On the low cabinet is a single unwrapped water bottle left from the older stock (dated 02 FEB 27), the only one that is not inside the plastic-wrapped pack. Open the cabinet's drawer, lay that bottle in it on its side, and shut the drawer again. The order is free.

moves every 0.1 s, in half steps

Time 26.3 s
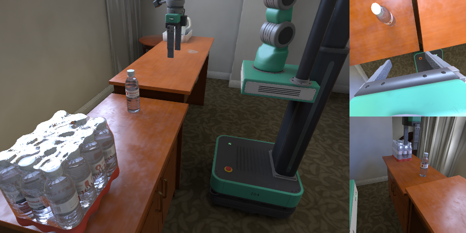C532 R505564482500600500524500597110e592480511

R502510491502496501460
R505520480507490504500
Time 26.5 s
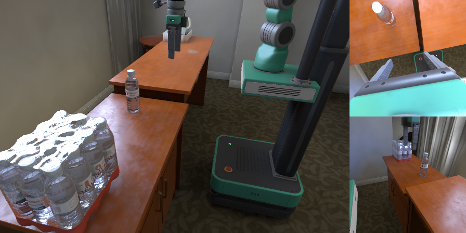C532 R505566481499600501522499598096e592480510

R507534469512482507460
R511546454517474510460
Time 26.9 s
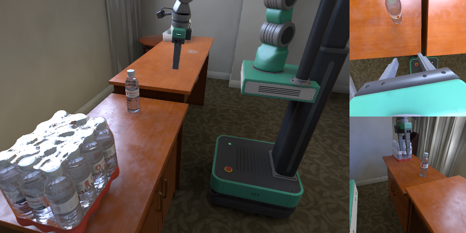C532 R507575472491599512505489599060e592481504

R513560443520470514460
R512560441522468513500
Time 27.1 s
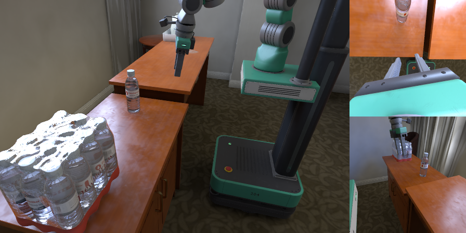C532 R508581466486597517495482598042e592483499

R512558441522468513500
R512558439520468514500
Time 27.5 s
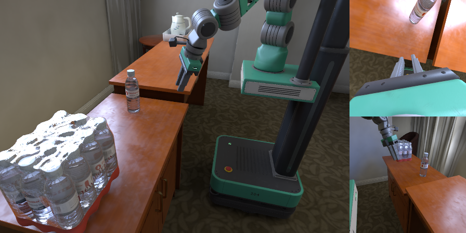C532 R511593454472592527476467591024e592488488

R512558439519468512500
R510558440520468514500
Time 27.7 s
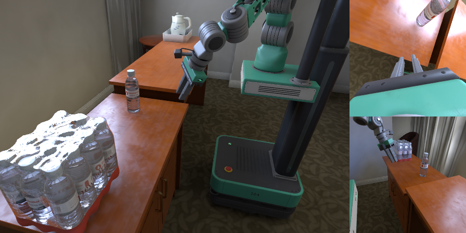C532 R512599448466589529468459586024e592492482

R512558439520468514500
R514558439520468514500
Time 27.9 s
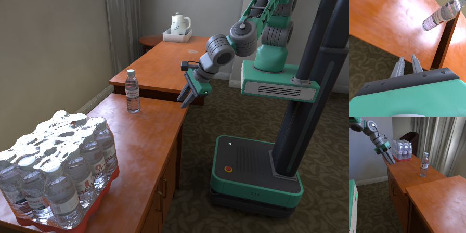C532 R513605442459585532461452578024e593497475

R511558437520468514500
R511558437520468514500
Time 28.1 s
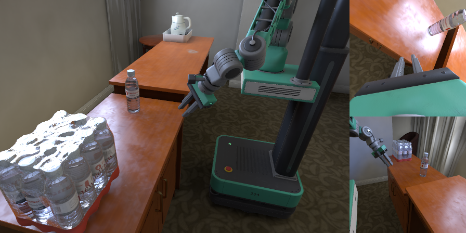C532 R514611436451581533455445570024e594503469

R511558437519468512500
R511558437519468512500
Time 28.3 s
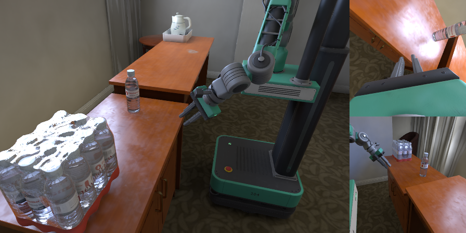C532 R515616429445577533450438560024e595510463

R509560438519468512500
R505558437520468514500
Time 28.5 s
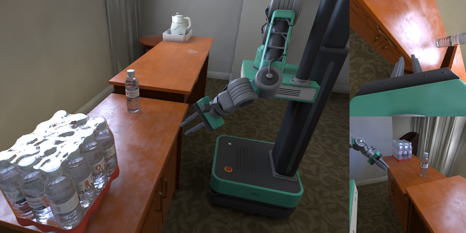C532 R516622423438572532446432550024e597517458

R499558436518468514500
R497560437520468514500
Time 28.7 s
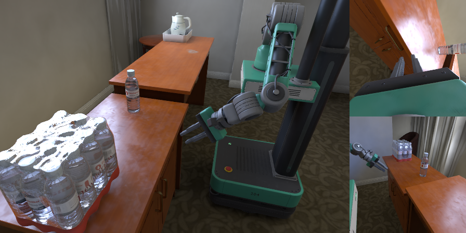C532 R516628417432567529445427539024e599526453

R495560437520468514500
R493558440517468512500
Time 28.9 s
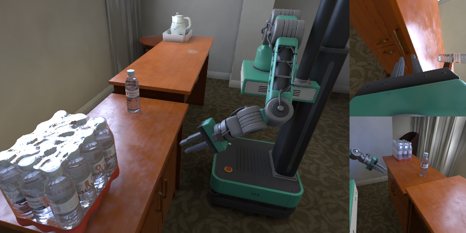C532 R515634411426562526444422528024e601537449

R493552446515472511500
R494540458513478509500
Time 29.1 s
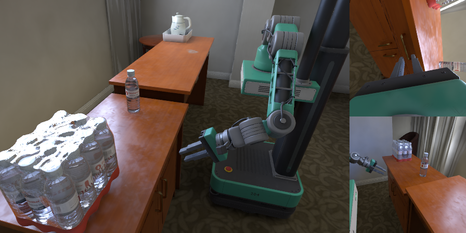C532 R515639406422558523445419518024e602546448

R497526472508486506500
R498512482503490503500
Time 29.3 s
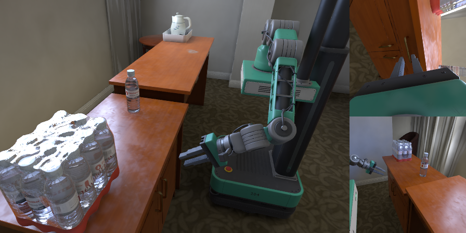C532 R515641403420556521446417514024e603552447

hold
R500502500
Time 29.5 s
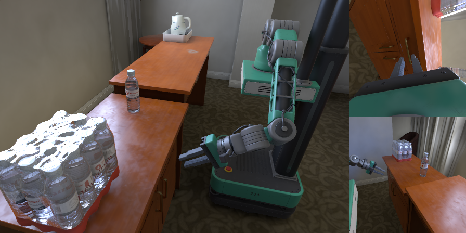C532 R514642403419556520446417513024e604553447

hold
hold
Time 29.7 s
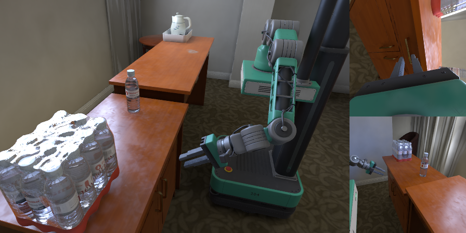C532 R515642403419556520446417513024e603553447

R492504502
R483510504
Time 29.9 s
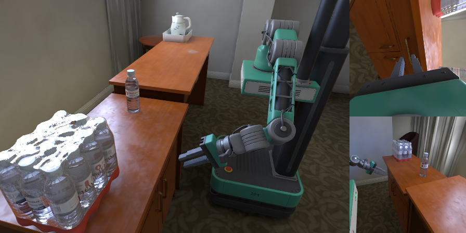C532 R514642403420556520446417513024e603553447

R467522510
R454532515
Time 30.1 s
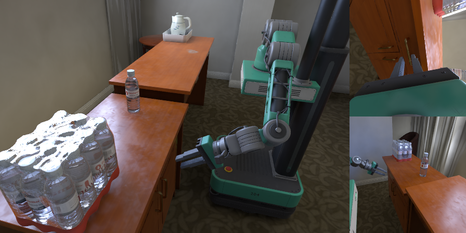C532 R510645404420556520446417513024e602555448

R447538519
R445538518
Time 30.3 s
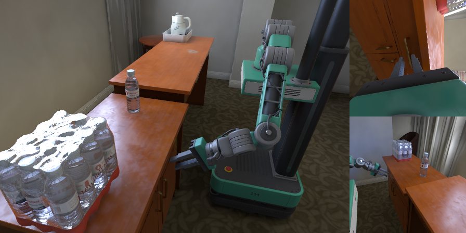C532 R505649406420556520445417513024e599559449

R449536517
R456530513
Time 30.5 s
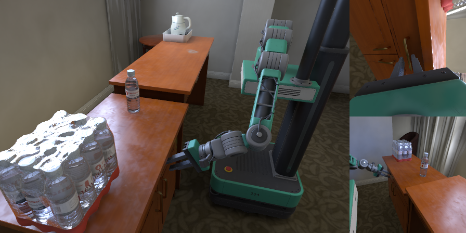C532 R500652408420556520445417513024e596565451

R465524509
R473520507500500500476
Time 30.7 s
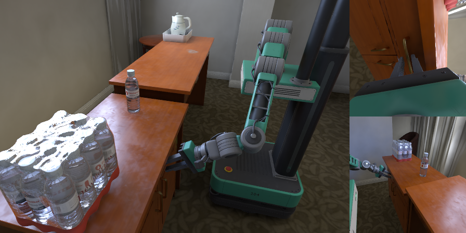C532 R496654409420556520445417513024e595570452

R483514504
R490508502
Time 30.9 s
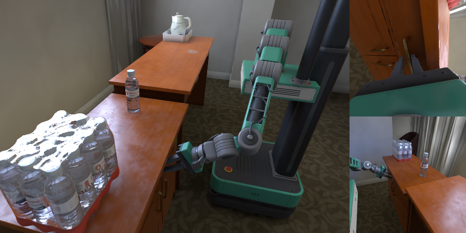C532 R495656409420556520445417513024e594574454

R494502501
hold
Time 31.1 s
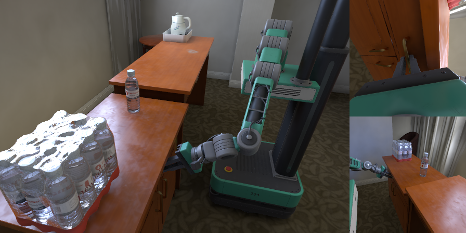C532 R494656409420556520446417513012e594576454

hold
R502504500
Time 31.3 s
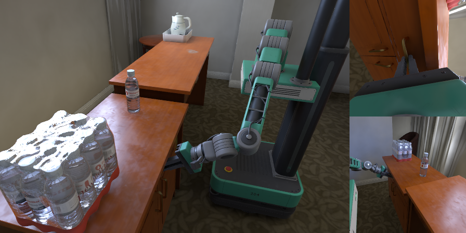C532 R494656409420556520446417513010e594575454

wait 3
R506504499
R510506498
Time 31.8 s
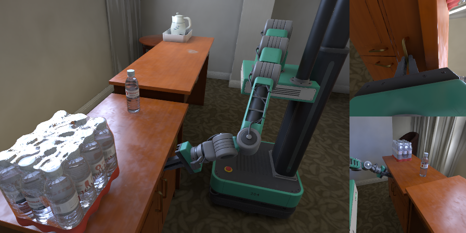C532 R494656409420556520446417513010e594576454

R523508494
R541508490
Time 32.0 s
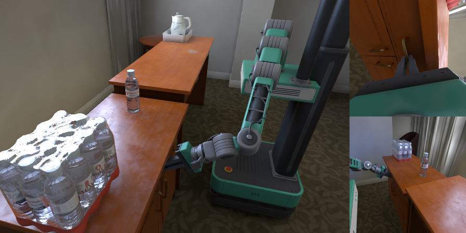C532 R494656409419556520446417513010e594575454

R567510486499500496500
R591510478498500492500
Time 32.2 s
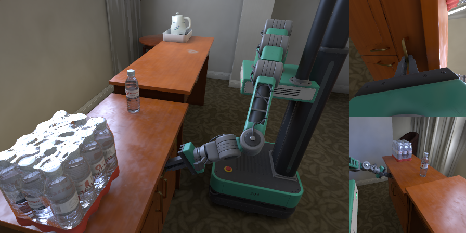C532 R498656408419555520446417513010e596572452

R609510473497500488500
R611510473496500484500
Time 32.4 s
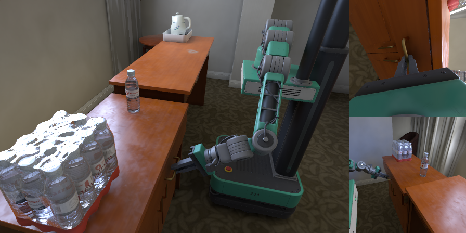C532 R509656406420557519444418514010e600567450

R613508472496500483500
R613508472496500483500
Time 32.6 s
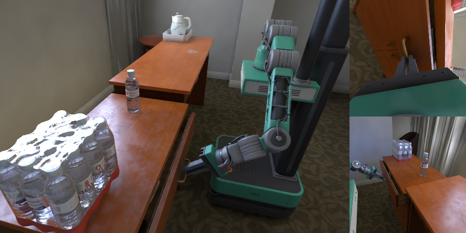C532 R519656403423561519440421515010e604560448

R613508472496500483500
R615508472496500483500
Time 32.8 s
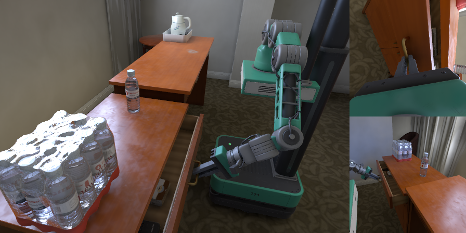C532 R530656400427565518436424515010e609556446

R609506473496500484500
R601506475496500484500
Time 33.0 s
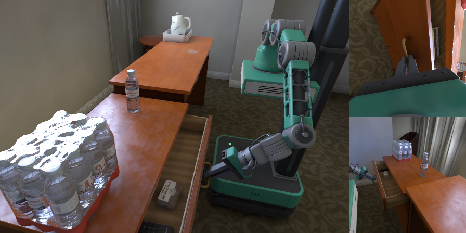C532 R540656398430569518433427516010e613553445

R584506479497500488500
R562506485498500492513
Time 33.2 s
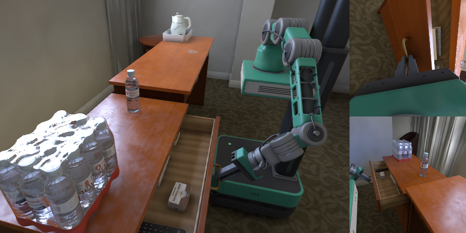C532 R549656396432572517430430517010e617551445

R538506488
R523506492497500497500
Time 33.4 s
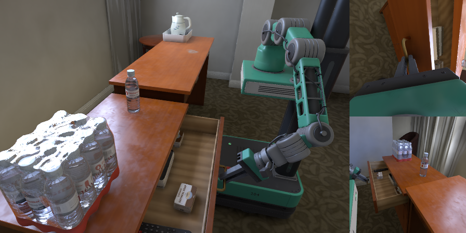C532 R552656395433572517430431517010e619551445

hold
hold
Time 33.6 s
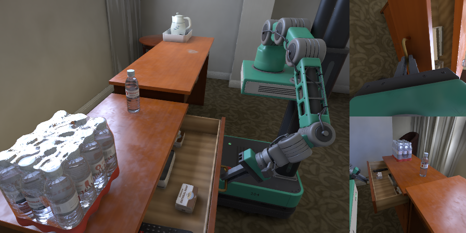C532 R554656394433572517430431517015e619551445

hold
hold
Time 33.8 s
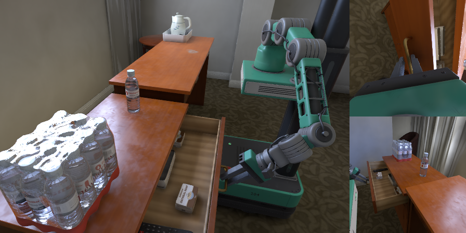C532 R554657394433573516429431517023e619551445

hold
hold
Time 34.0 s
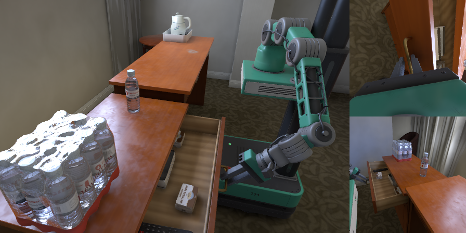C532 R554657394434573516429432518023e619550445

hold
hold
R506494501500500498500
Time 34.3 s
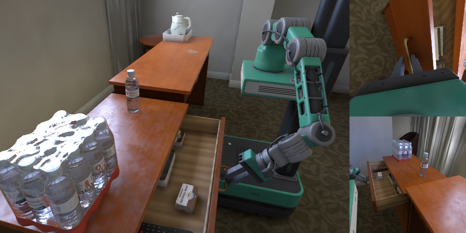C532 R554657394434573516429432518023e619550445

R512486499499500496500
R522470497498500492500
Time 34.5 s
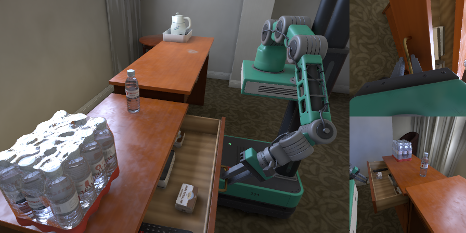C532 R555655394435574516428433518023e619548445

R530458497495504489540
R531442499493510487540
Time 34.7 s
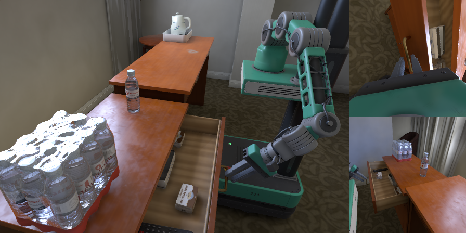C532 R558650394438577515426436521023e620542446

R526434506489516488540
R515426513485522489540
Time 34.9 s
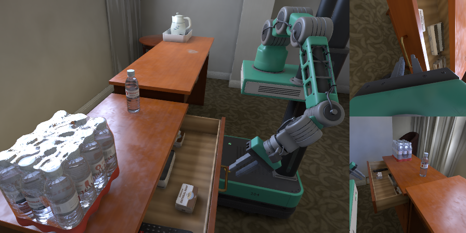C532 R561643394442580515425440528026e620534447

R507422521484528492540
R498424527482534492540
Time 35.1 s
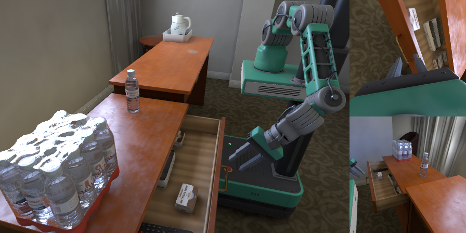C532 R561636396445582516427444539044e619525450

R493428529482534494540
R480434534482534494535
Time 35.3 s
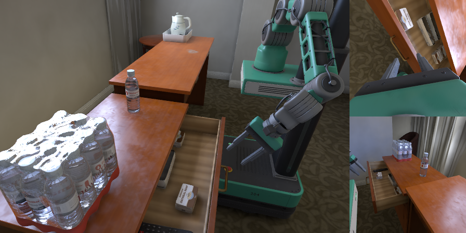C532 R560628399449584516431448551062e617517453

R468442539482534494500
R457450542482534492500
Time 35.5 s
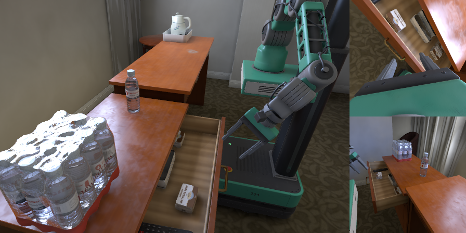C532 R557623403453587516436454562080e614511457

R451454545482534492500
R447458546482534494500
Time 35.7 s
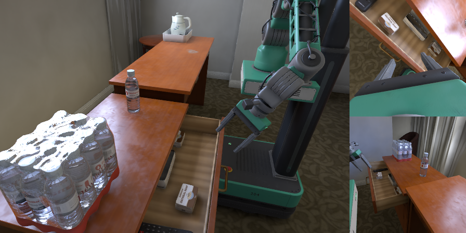C532 R552619408457589516443460572084e611505462

R447456546480534495500
R447456546480532495500
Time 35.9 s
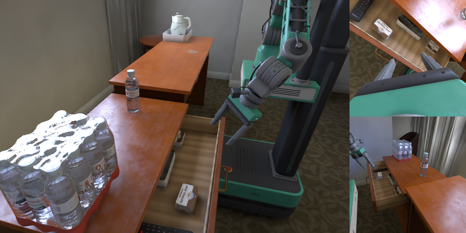C532 R547614412460591514451466580084e608501467

R447456544480532495500
R447458544482532494500
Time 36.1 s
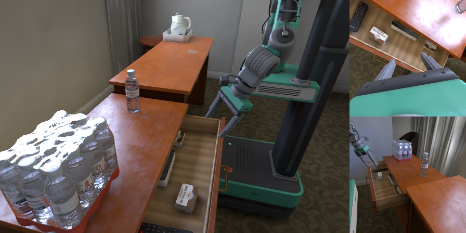C532 R541610417463592512460473588084e605496472

R449458543482532492500
R452460541484530494500
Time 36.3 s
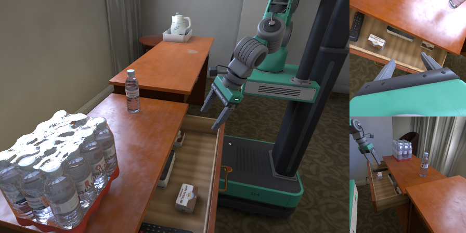C532 R536606421467594510470479593084e602493477

R459466533484526496500
R471476524489518497500
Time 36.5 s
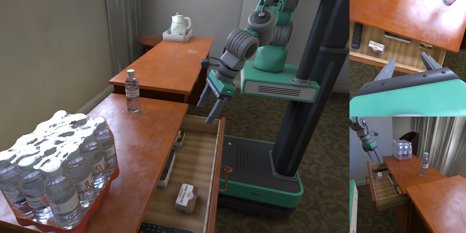C532 R532603424469595508478485596084e601491481

R482484517493512498500
R490492509
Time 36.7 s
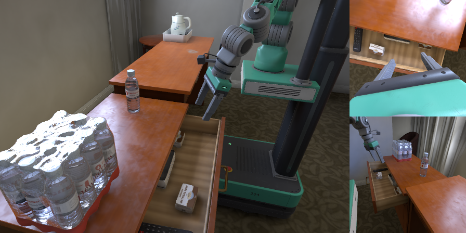C532 R531601426470595507481486597084e600490483

hold
hold
hold
